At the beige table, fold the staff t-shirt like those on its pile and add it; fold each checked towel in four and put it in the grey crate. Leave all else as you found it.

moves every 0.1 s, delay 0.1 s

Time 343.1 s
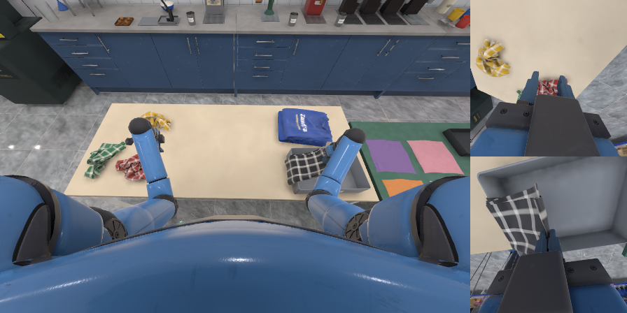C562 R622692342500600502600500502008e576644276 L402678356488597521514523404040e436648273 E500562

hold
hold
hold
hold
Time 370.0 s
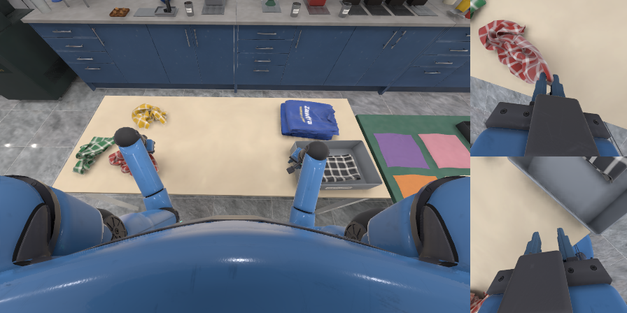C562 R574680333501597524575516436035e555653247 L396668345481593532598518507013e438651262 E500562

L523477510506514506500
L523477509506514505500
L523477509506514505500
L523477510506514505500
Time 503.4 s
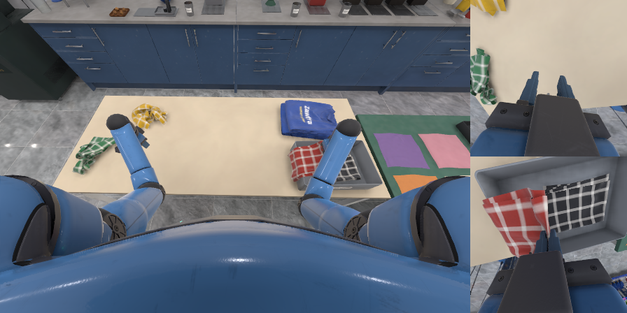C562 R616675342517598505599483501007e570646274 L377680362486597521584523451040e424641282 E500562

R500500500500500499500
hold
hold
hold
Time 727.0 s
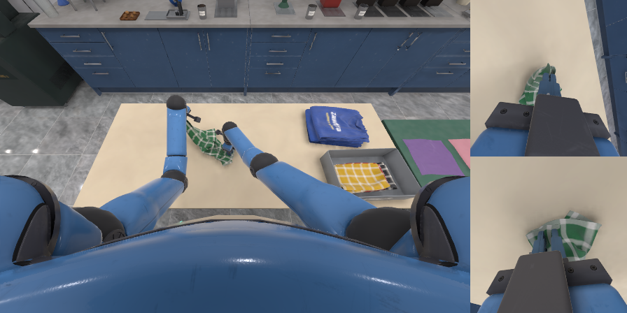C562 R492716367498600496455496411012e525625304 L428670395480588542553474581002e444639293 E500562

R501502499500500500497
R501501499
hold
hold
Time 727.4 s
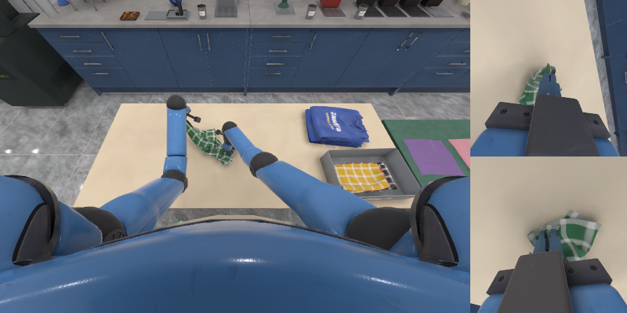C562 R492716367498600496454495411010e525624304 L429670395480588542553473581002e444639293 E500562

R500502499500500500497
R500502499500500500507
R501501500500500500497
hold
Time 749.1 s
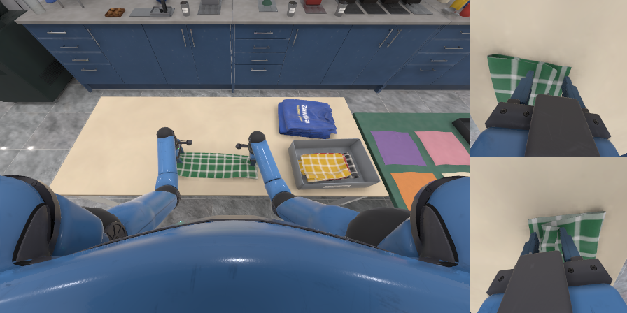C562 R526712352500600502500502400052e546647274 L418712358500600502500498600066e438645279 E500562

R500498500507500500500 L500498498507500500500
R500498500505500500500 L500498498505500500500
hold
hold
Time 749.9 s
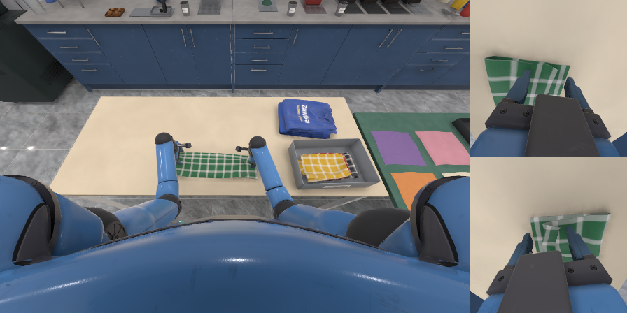C562 R526712353500599512500512401070e547649269 L418712357500599511500489599070e439648274 E500562

R500508500493500500500 L501508501493501500500
R500505500495500500500 L500505500495500500500
R500502501 L500502501497499500500
R501501503 L500501503
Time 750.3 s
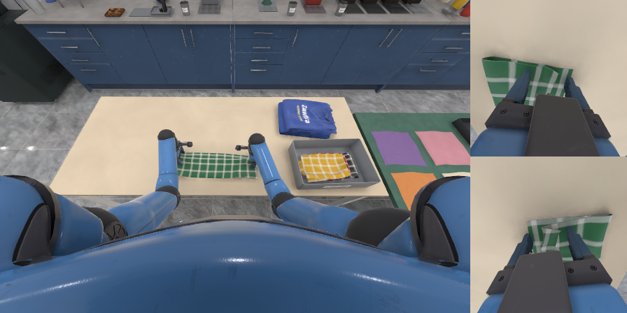C563 R526715352500600501500501400070e546647275 L418716357500600501501499600070e437645280 E500562

R501500507 L500499507
R500500511 L500500510
R500500512 L500500512
R500500513 L500500513
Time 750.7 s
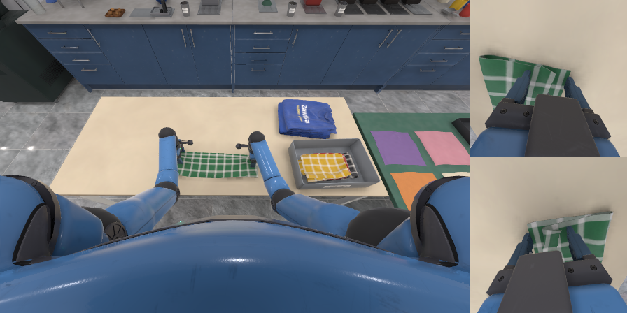C562 R526716356500600501500501400070e546646279 L418716361500600500500500600070e437643285 E500562

R500500513 L500500512
R500499512 L500499512
R500499511 L500499512
R500499512 L500499512
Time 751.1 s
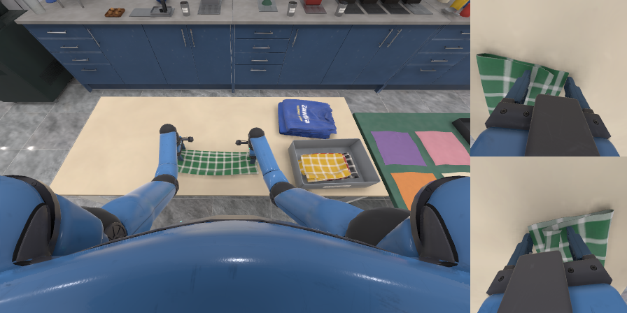C562 R526716361500600501500501400070e545643284 L418716366500600499500501600070e436640290 E500562

R500499511 L500499512
R500498511 L501499511
R500498510 L501497510
R500496508 L500496508
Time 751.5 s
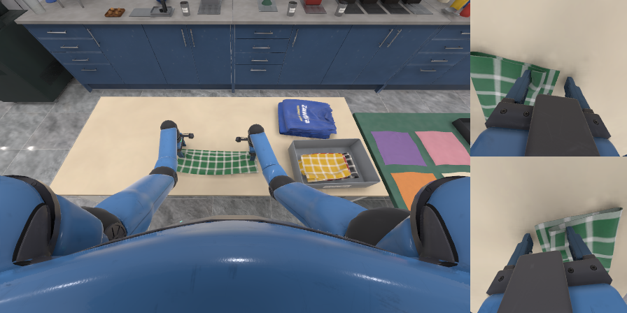C562 R526715366500600501500501400070e544640289 L418716371500600500500500600070e435636296 E500562

R500496506 L499496506
R500497504 L500497503
hold
L500500500
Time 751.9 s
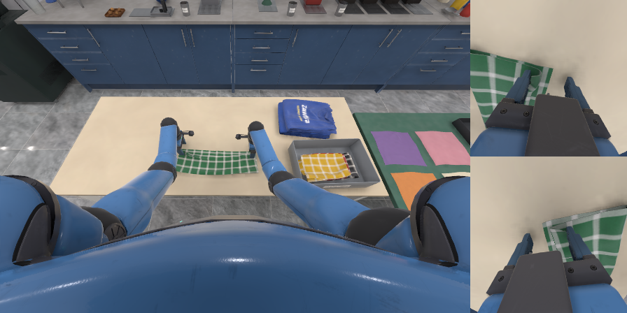C562 R526714369500600501500501400070e543638293 L418714374500600500500500600070e434633299 E500562

hold
hold
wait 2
L500499499
hold
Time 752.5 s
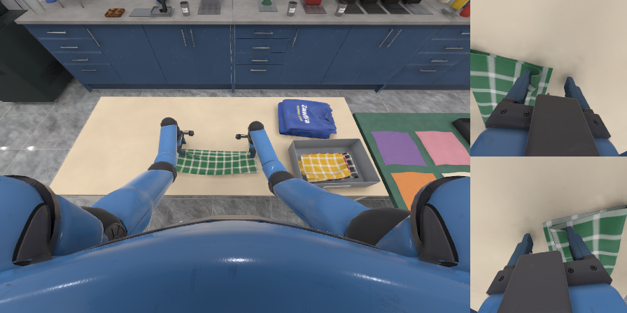C562 R526714369500600501500501400070e543638293 L418714374500600500500500600070e434633299 E500562

hold
hold
R500500496499500500482 L500500498500500500480
R500500493 L500500496
R500499491 L500500495
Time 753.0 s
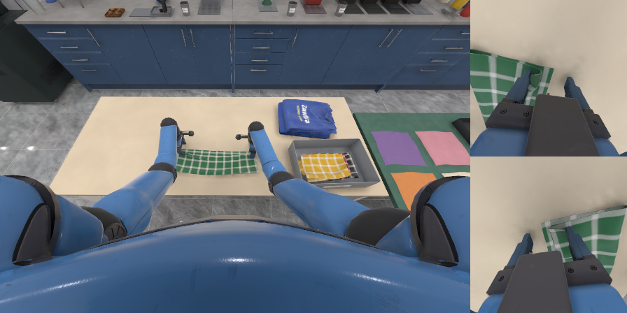C562 R526714368500600500500500400070e543638292 L418714373500600500500500600070e434634299 E500562

R500499491 L500499496
R500500492 L500499495
R500500493 L500500496
R500501496 L500502498
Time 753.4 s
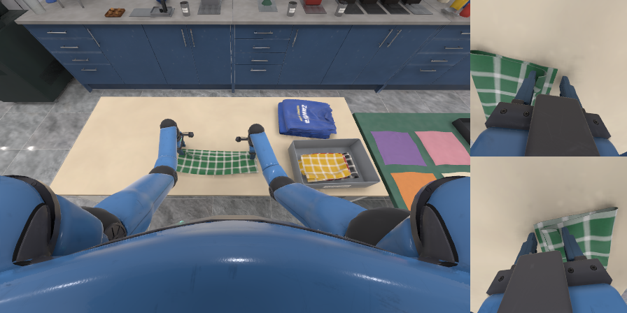C562 R526714365500600500500500400052e544641288 L418714371500600500500500600050e435636296 E500562

R500503498 L500502500
R500503500 L500503500
R500503500 L500502500
L501501500
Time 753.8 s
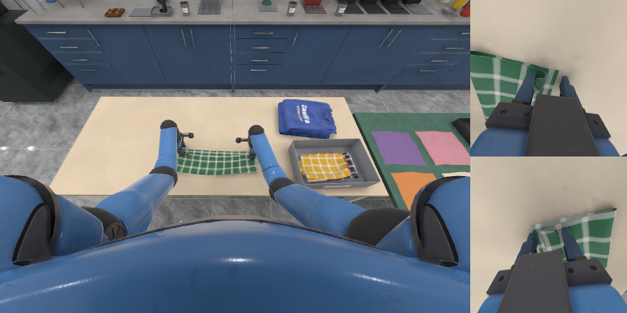C562 R526715364500600500500500400052e544641287 L418716371500600500500500600050e435636296 E500562

hold
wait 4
R500500499
hold
R500499499
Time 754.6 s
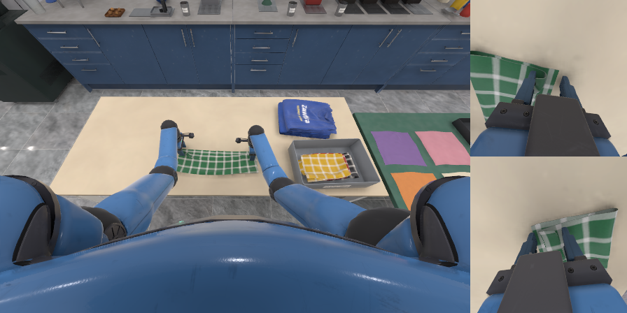C562 R526716364500600500500500400052e544641287 L418716371500600500500500600050e435636296 E500562

hold
hold
R500500500500500500497 L500500498500500500497
L500500497
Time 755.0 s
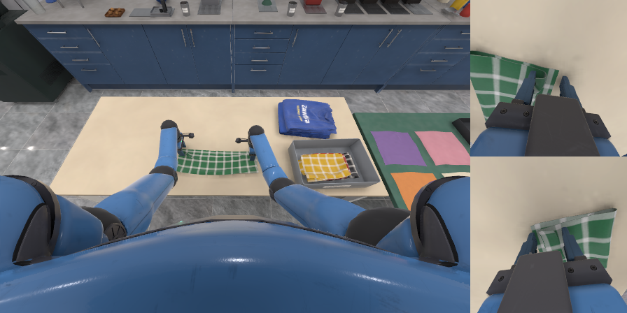C562 R526716364500600500500500400052e544642287 L418716371500600500500500600050e435636296 E500562

L500500497
L500499497
R500500500500500500497 L500499497
L500500497
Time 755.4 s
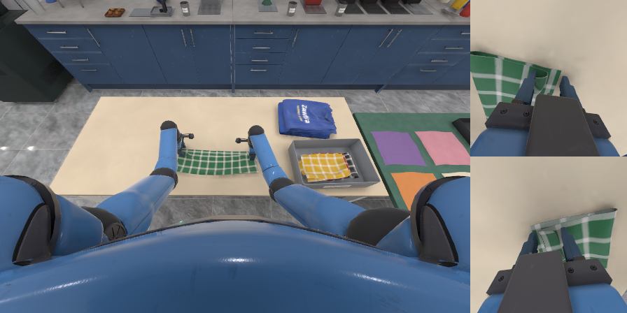C562 R526716364500600500500500400047e544642287 L418716370500600500500500600050e435637295 E500562

R500500500500500500497 L500500497
L500500498500500500497
R500499500500500500497 L500500498
L500500498500500500497
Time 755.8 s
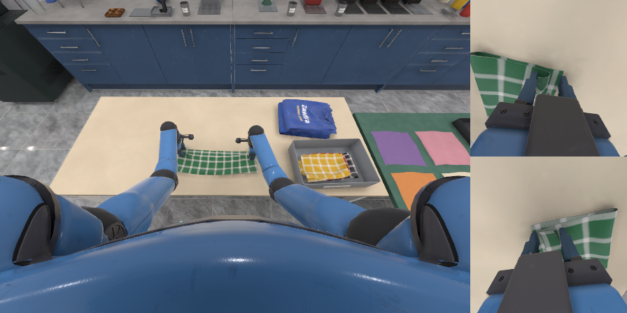C562 R526716364500600500500500400041e544641287 L418716369500600500500500600044e435637294 E500562

R500500500500500500497 L500499497
L500499497500500500497
R500500500501500500497 L500500497
L500500497500500500497
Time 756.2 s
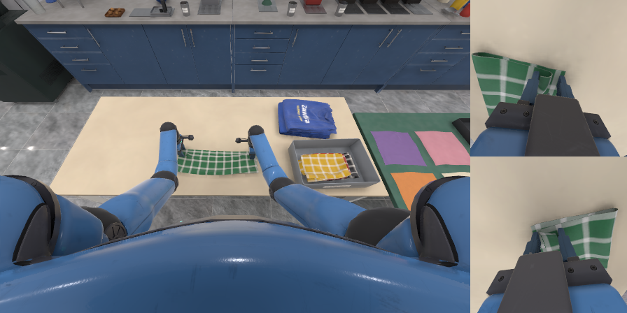C562 R526716364500600500500500400035e544641287 L418716368500600500500500600038e435638292 E500562

R500500500500500500497 L500500497
L500500497500500500497
R500500500500500500497
L500499500500500500497
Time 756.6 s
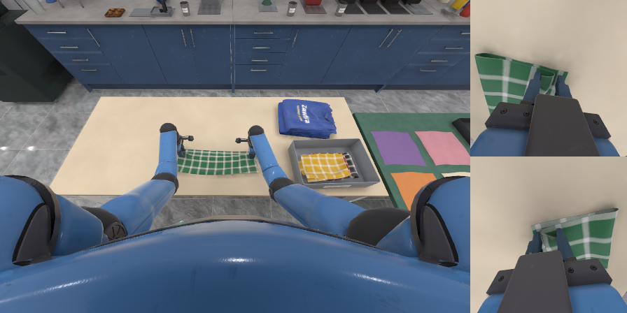C562 R526716364500600501500501400029e544641287 L418716367500600500500500600032e436639291 E500562

R500500499500500500497
L500500500500500500497
R500499500500500500497 L500500500
L500499500500500500497
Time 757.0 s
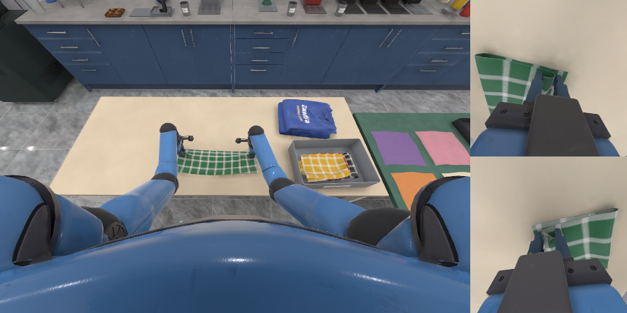C562 R526716364500600501500501400023e544642287 L418716367500600500500500600026e436639291 E500562

R500500500500500500497
L500500500500500500497
R500500500500500501497
L500500500500500500497
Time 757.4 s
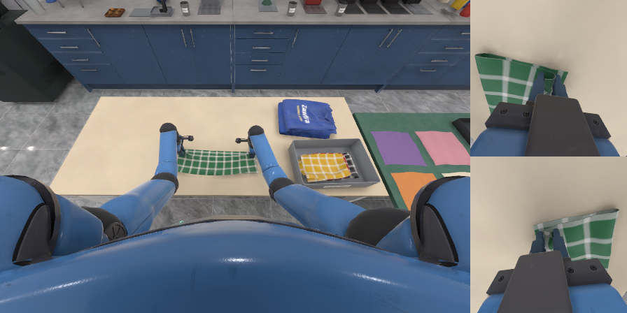C562 R526716364500600501500501400017e544641287 L418716367500600500500500600020e436639291 E500562

R501500500500500500497
L500499500500500500497
R500499499500500500493 L500499500500500500491
R500499499500500500493 L500500500500500500492
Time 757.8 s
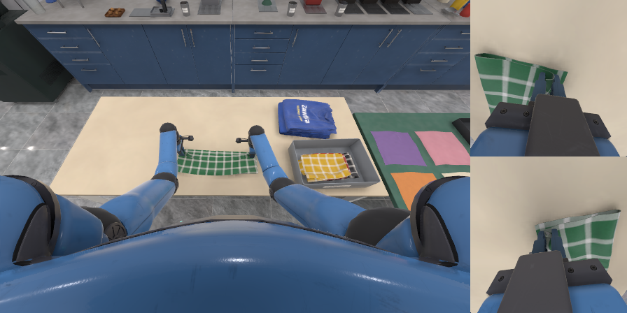C562 R526716364500600501500501400011e544641287 L418716367500600500500500600014e436639291 E500562

R500501499 L500500499500500500493
L500500500500500500493
L500500500500500500494
hold
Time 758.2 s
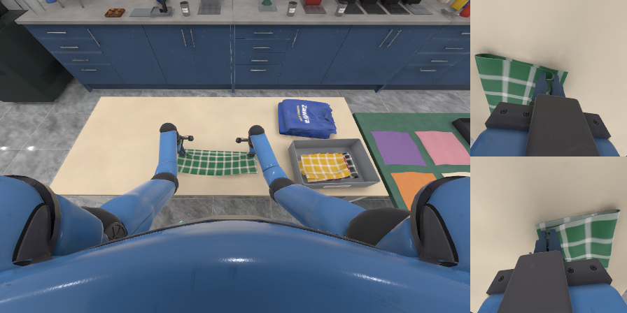C562 R526715364500600501500501400008e544642287 L418716367500600500500500600013e436639291 E500562

hold
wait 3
R500499499 L500497499
R500496499 L500494499
R500494499 L500493498
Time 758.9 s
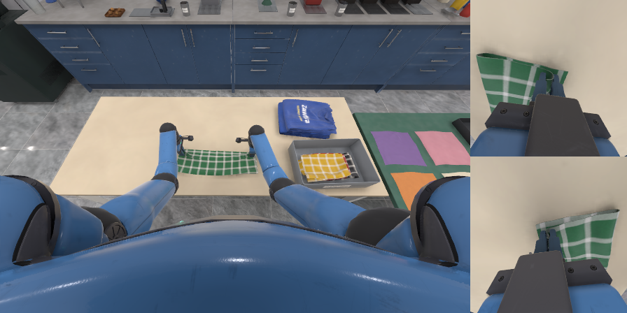C562 R526715364500600501500501400007e544642287 L418715366500600500500500600013e436639291 E500562

R500493499 L500493497
R500489498501500500495 L500489496501500500500
R500484497503500500500 L500485495503500500500
R500483496503500500500 L500484494503500500500
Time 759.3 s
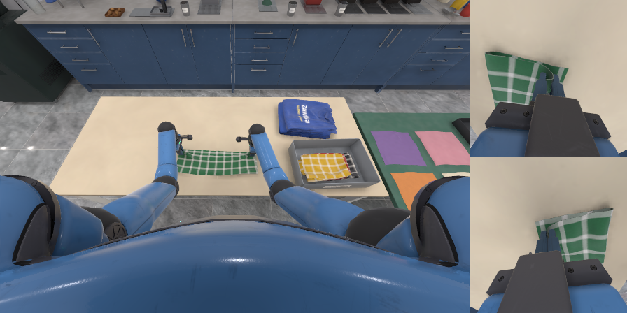C563 R526711363500600502500502400005e545642285 L418711365500600501500499600013e436641288 E500562

R500483495503500500500 L500483493503500500500
R500483496503500500500 L500483493503500500500
R500485497502500500500 L500485494502500500500
R500491499 L500491497501500500500
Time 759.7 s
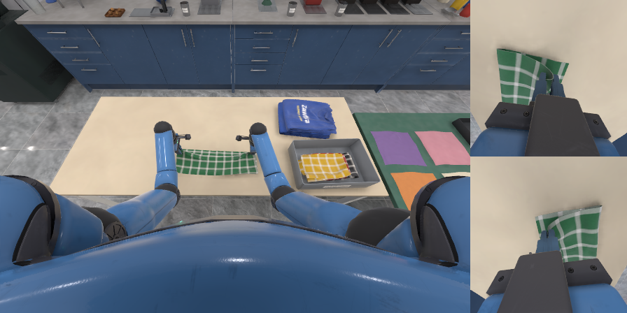C562 R526703362500600507500507400003e545645280 L418703362500600506500494600013e437644282 E500562

hold
hold
R500500500 L500500500
hold
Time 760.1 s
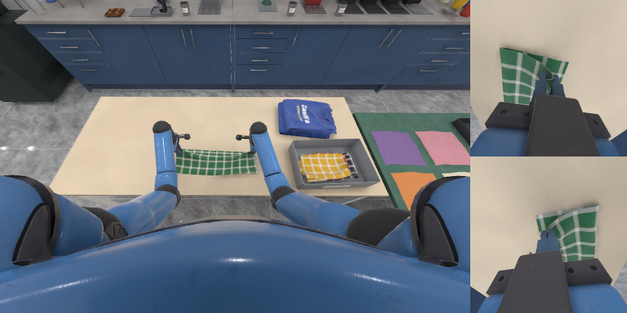C562 R526702361500600507500507400003e546645280 L418702362500600507500493600013e437645280 E500562

R500499499501500500500 L500499499
R501495498502500500500 L499495498502500500500
R502491497503500500500 L498491497503500500500
R502490496504500500500 L498490496503500500500
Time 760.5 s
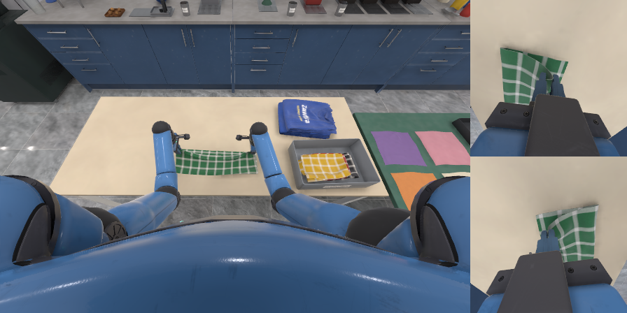C562 R526700361500600509500509400003e546646278 L418700361500600508500492600013e438645280 E500562

R502490496503500500500 L498490496503500500500
R502490497503500500500 L498491497503500500500
R503490497504501500500 L498491497504500500500
R502491496503501500500 L498490497504500500500
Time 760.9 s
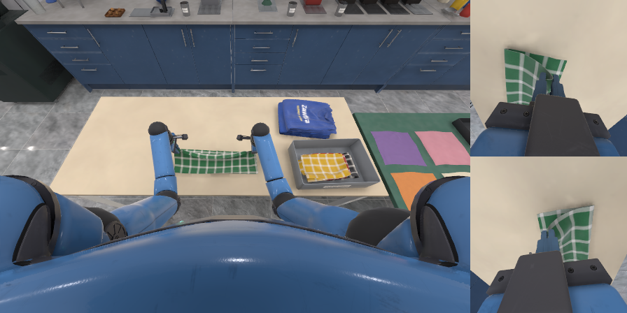C562 R527696359500599514500514401003e547647275 L417696360500599513500487599013e438647276 E500562

R502491497503500500500 L498490496503500500500
R501494498
hold
R500500500
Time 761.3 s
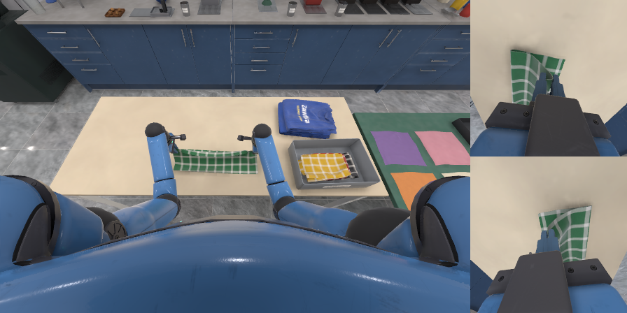C562 R528693358500598518500518402003e548648272 L416693359500599517500483599013e438648273 E500562

hold
L500499500
hold
hold
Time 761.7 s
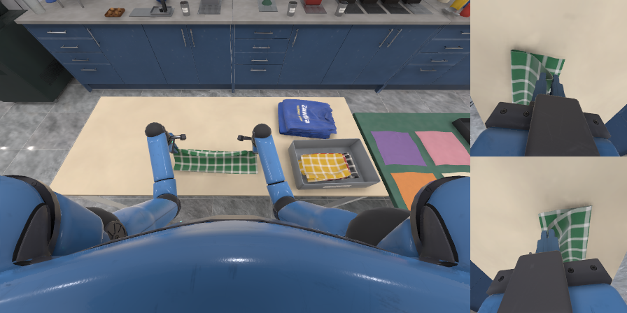C562 R528693358500598517500517402003e548648271 L416693359500599517500483599013e438648273 E500562

hold
R501500500500500502500 L499500501500501498500
R502500501500499504500 L498500502500501496500
R502500501500499505500 L498500502499500495500
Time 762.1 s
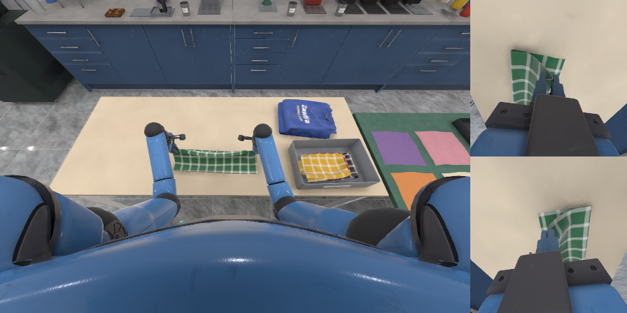C562 R528693358497598517500517402003e548649271 L416693359502599517501483599013e438648274 E500562

R502499501499500505500 L499500501499500495500
R502499501499500505500 L499499501499500495500
R502499501500499505500 L498499501499501495500
R501500500500500503500
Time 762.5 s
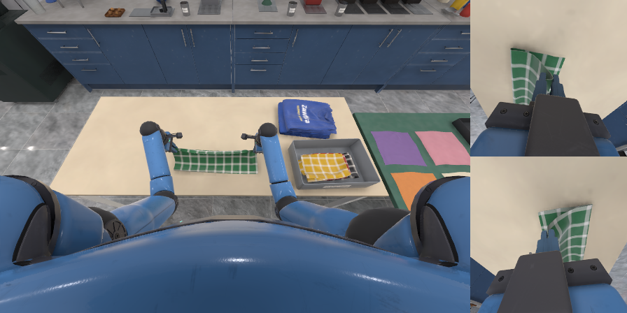C562 R529693359490598516499516401003e549649272 L415693360510598515499485599013e436647276 E500562

R500500500500500501500 L500500500500500499500
hold
hold
hold
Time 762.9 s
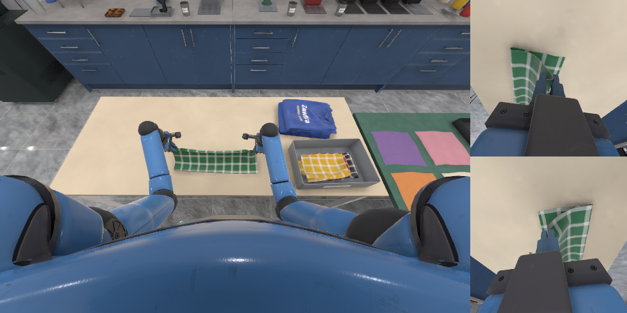C562 R529693359488598516499516401003e550649272 L415693360512598515500485599013e435646277 E500562

hold
R502492498502500499500 L501492498502500500500
R503483497505501499500 L503483496505499501500
R504473495507501499500 L506473493508499502500
R506466493509501498500 L508466492509500502500
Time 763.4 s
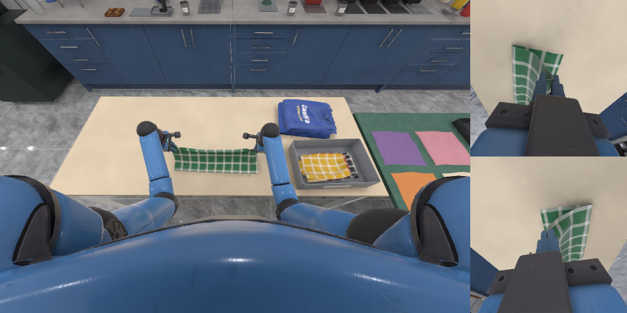C563 R530688358489597521499521402003e550649269 L416688359511597520499480598013e436647274 E500562

R509464493510501498500 L509464492509500501500
R511465494510500499500 L511464493510499501500
R513465495509500499500 L514465494510499500500
R515466494509501499500 L515465495509500500500
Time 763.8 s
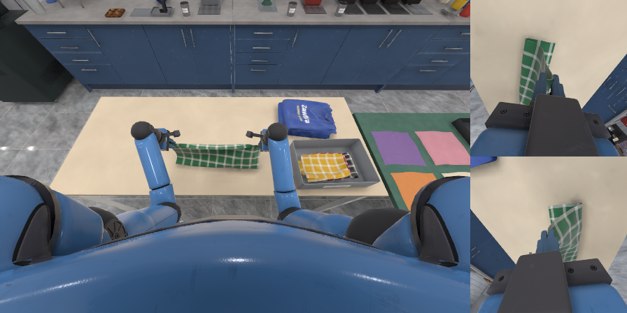C562 R534672355491593536499536407003e551651264 L421672356508593535499465594013e439650267 E500562

R515466494509501500500 L516465495509500500500
R515465494509500500500 L516465494509500500500
R517465494509500500500 L517466494509500499500
R519467495509501500500 L519467495508500499500
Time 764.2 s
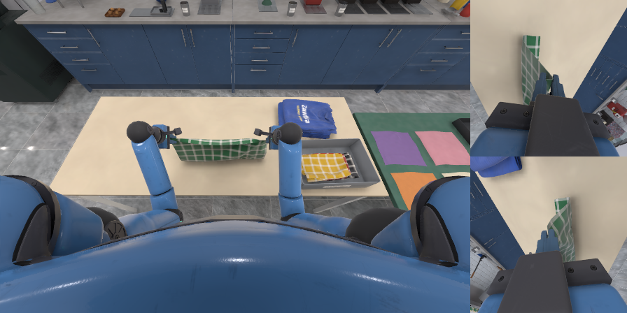C562 R541656352491587549498549413003e553652260 L428656353508587548498452588013e441651263 E500562

R520468495508501500500 L520468495508500500500
R520468495507500500500 L520468495508500500500
R521468496508500500500 L521467496507499499500
R521469497508501500500 L521468497507499499500
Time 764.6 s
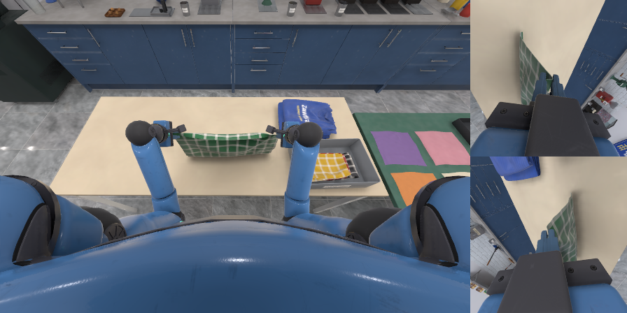C562 R550641350491580559497559419003e554652260 L437641351508581559498441581013e443651261 E500562

R517474498506501500500 L517475498506500500500
R512482499504500499500 L512483499505500500500
R506491500 L506491500
R501497500501500500500 L501497500
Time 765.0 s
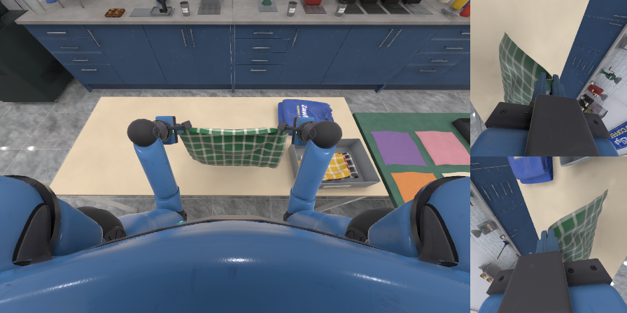C562 R557631349492575566497566425003e556651263 L443632350508575565497435576013e444651264 E500562

hold
hold
hold
hold
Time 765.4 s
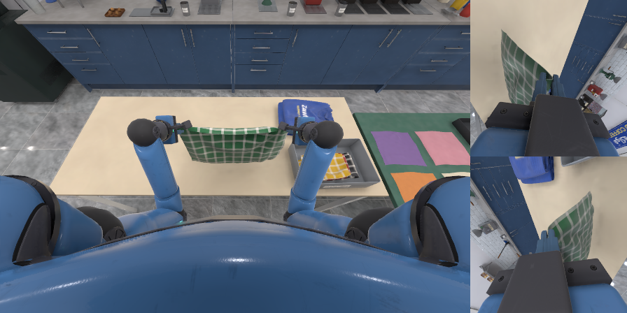C562 R557631349492575566497566425003e556651263 L444631350508575565497435576013e444651264 E500562

hold
hold
hold
hold
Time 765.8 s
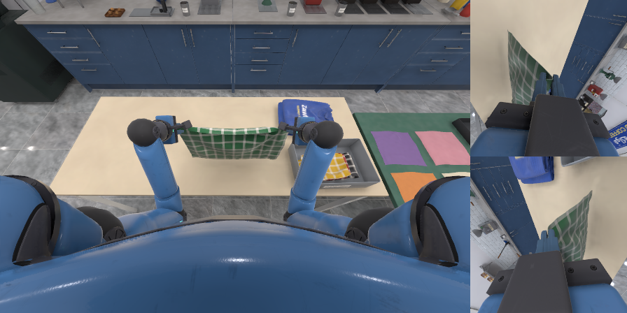C562 R557631349492575566497566425003e556651263 L444631350508575565497435576013e444651264 E500562

hold
hold
hold
hold
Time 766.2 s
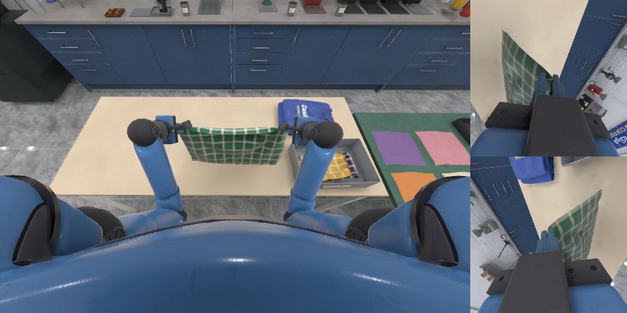C562 R557631349492575566497566425003e556651263 L444631350508575565497435576013e444651264 E500562

hold
hold
hold
hold
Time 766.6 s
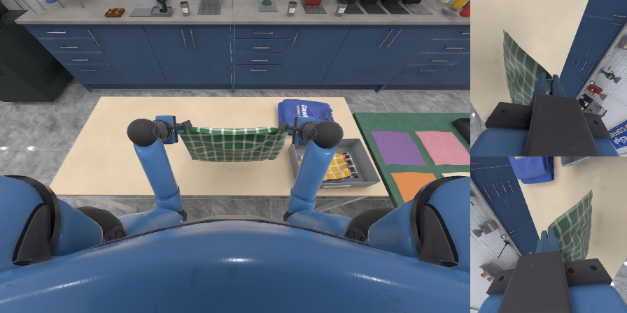C562 R557631349492575566497566425003e556651263 L444631350508575565497435576013e444651264 E500562

hold
hold
hold
hold
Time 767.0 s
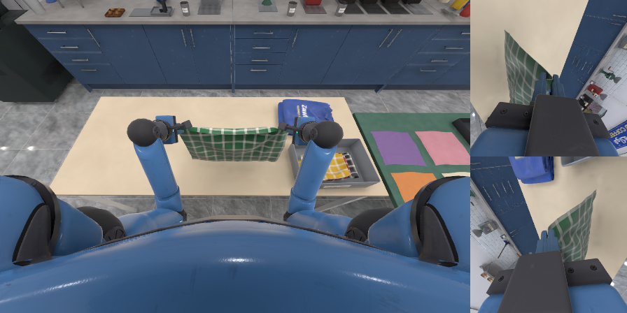C562 R557631349492575566497566425003e556651263 L444631350508575565497435576013e444651264 E500562

hold
hold
hold
hold
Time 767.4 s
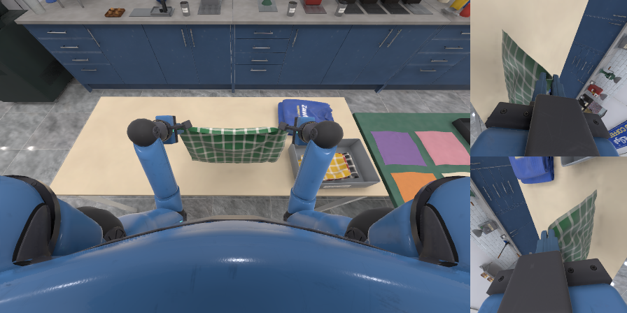C562 R557631349492575566497566425003e556651263 L444631350508575565497435576013e444651264 E500562

hold
hold
hold
hold
